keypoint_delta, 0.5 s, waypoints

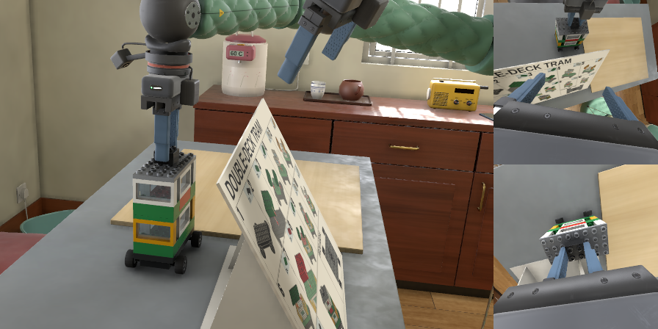R -113 257 874, -2 100 0, 18 1 98, 31. L 88 91 750, -32 87 38, 54 -16 83, 110. Base. Camera 440, 2 30 95, 100 -5 0

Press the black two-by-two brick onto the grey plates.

R498514499506500514502500490 L499500500501501499500501499 B500500500
